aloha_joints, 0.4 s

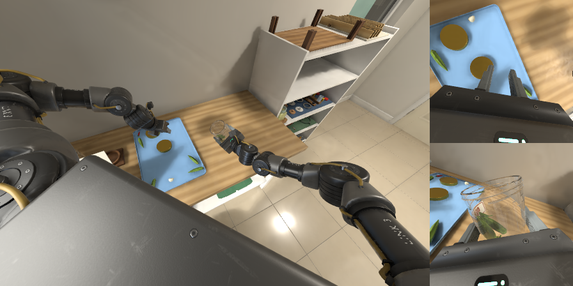R joints 63 -2 -114 70 21 -19 -132, 579 213 146, 52 82 -26, 81 -37 45, 82. L joints 92 79 -118 122 -46 -33 -43, 448 477 163, 47 6 -88, 26 -96 7, 34. Torso joints 884. Base. Head 26 53. Camera 116 30 721, 54 26 -80, 43 -90 0
[1.612, 1.382, -2.059, 2.132, -0.795, -0.570, -0.744, 0.31, 1.094, -0.028, -1.993, 1.223, 0.361, -0.324, -2.312, 0.74, 0.884, 0.000, 0.000, 0.000, 0.449, 0.934]

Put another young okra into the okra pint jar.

[1.440, 1.467, -2.096, 2.050, -0.636, -0.883, -0.527, 0.31, 1.093, -0.021, -1.993, 1.237, 0.370, -0.330, -2.316, 0.64, 0.884, 0.000, 0.000, 0.000, 0.448, 0.933]
